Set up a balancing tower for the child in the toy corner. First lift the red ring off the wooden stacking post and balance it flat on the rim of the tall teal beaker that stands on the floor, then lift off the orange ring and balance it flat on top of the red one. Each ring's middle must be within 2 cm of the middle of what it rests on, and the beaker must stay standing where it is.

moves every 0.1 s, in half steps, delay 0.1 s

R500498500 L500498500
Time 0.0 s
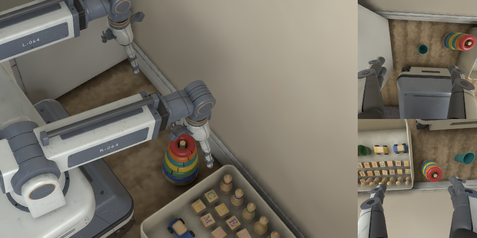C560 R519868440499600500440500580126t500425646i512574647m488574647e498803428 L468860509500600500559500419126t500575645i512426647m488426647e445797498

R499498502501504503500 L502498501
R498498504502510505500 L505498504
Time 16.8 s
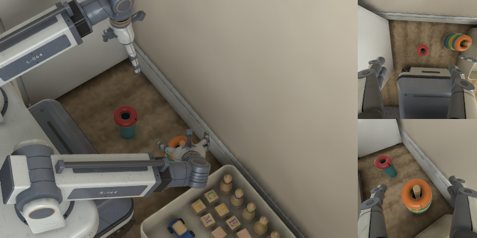C560 R514908462488566574599500516124t500429646i512570648m488569647e500855411 L469860510500600500559500419126t500575645i512426647m488426647e447803498

R499566502t500509499i500491499m500490499
R500554500t500507499i500490499m500489499
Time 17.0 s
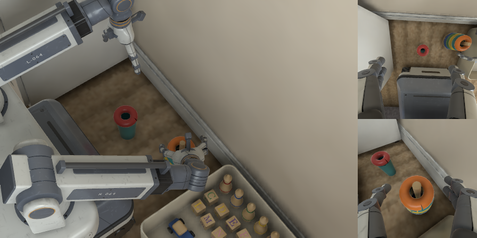C560 R514915462488566574599500516109t500436646i512562647m488562647e500860411 L469860510500600500559500419126t500575645i512426647m488426647e447803498

R498536499t500506500i500490500m500489500
R498516499t500506500i500489500m500488500
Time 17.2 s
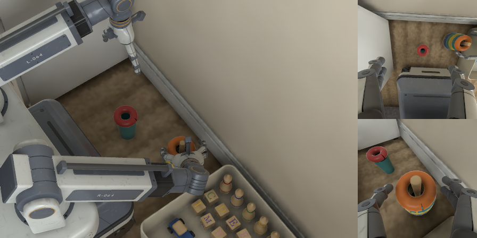C560 R514921462488566574599500516095t500442645i512555647m488554646e501867411 L469860510500600500559500419126t500575645i512426647m488426647e447803498

Rt500507500i500488500m500488500
R500498500t500507500i500489500m500500501
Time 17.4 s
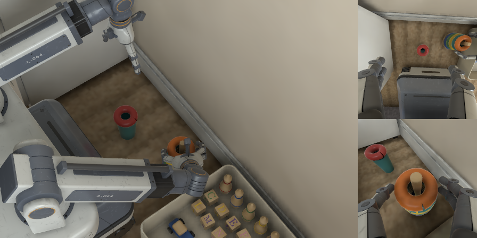C560 R514922462488566574599500516089t500444646i512551647m488550647e501867411 L469860510500600500559500419126t500575645i512426647m488426647e447803498

Rt500508500i500495500m500503500
Rt500499500i500499500m500497500
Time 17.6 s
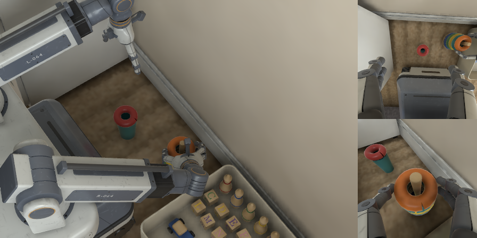C560 R514922462488566574599500516084t500447645i512547647m488549647e501867411 L469860510500600500559500419126t500575645i512426647m488426647e447803498

Rt500502501i500496500m500490500
Rt500507501i500490500m500488500
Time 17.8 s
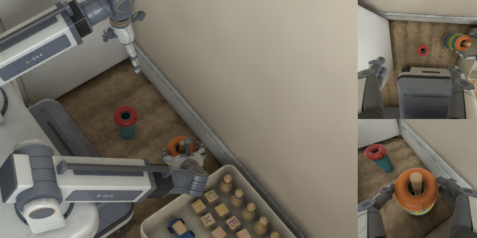C560 R514922462488566574599500516084t500447645i512548647m488549647e501867411 L469860510500600500559500419126t500575645i512426647m488426647e447803498

Rt500509501m500491500
Rt500512500i500487499m500490499
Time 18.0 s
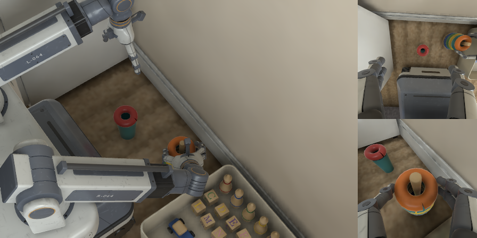C560 R514922462488566574599500516082t500447646i512547647m488546647e501867411 L469860510500600500559500419126t500575645i512426647m488426647e447803498

Ri500487499
Ri500486499
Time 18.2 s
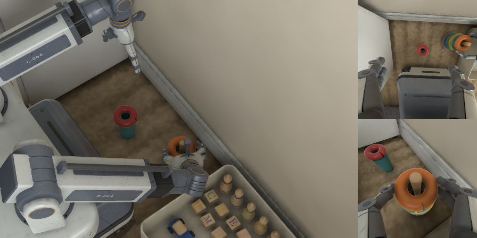C560 R514922462488566574599500516081t500448646i512547647m488545646e501867411 L469860510500600500559500419126t500575645i512426647m488426647e447803498

hold
hold
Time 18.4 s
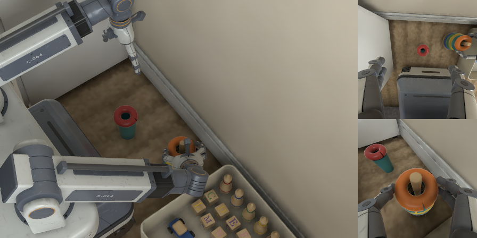C560 R514922462488566574599500516081t500448646i512547647m488545646e501867411 L469860510500600500559500419126t500575645i512426647m488426647e447803498

R500488500
R500474500
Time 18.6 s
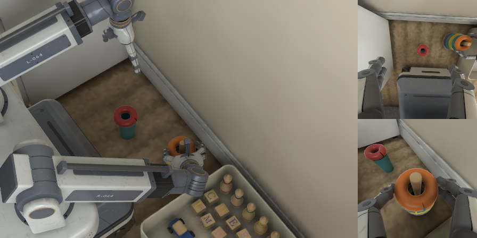C560 R514922462488566574599500516081t500448646i512547647m488545646e501867411 L469860510500600500559500419126t500575645i512426647m488426647e447803498

R500456500
R500444500
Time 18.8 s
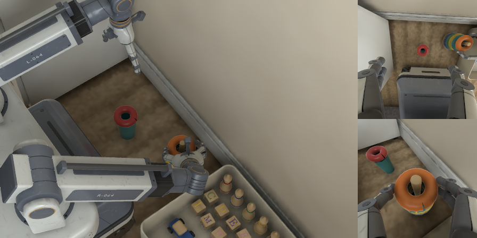C560 R514919462488566574599500516080t500448646i512546647m488545646e501866411 L469860510500600500559500419126t500575645i512426647m488426647e447803498

R500432500
R497426503
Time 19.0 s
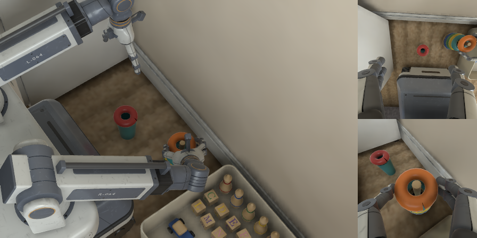C560 R514911462488566574599500516080t500448646i512546647m488545646e500858411 L469860510500600500559500419126t500575645i512426647m488426647e447803498

R484436519500496500500
R470456541502490501500
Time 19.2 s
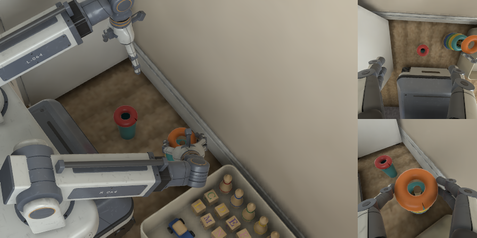C560 R513905463488567574599500516080t500448646i512546647m488545646e500855411 L469860510500600500559500419126t500575645i512426647m488426647e447803498

R454480562502484501500
R441498574502482501500
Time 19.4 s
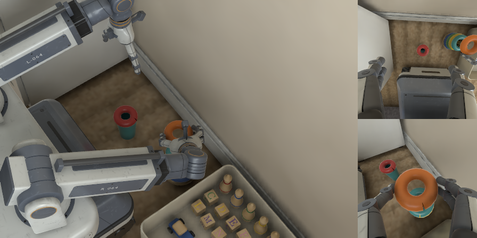C560 R508902469483566573598500522080t500448646i512546647m488545646e497851417 L469860510500600500559500419126t500575645i512426647m488426647e447803498

R432508576500482500500
R426514574500482500500
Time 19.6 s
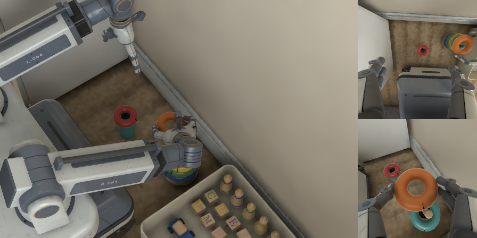C560 R503902475480566572596500527080t500448646i512546647m488545646e496851420 L469860510500600500559500419126t500575645i512426647m488426647e447803498

R421516567500482500500
R417518561502482501500
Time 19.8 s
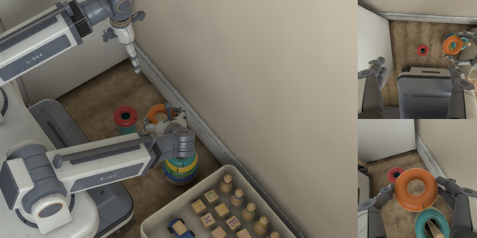C560 R496904482475567570594500533080t500448646i512546647m488545646e492852427 L469860510500600500559500419126t500575645i512426647m488426647e447803498

R413518554502484501500
R411520549502484501500
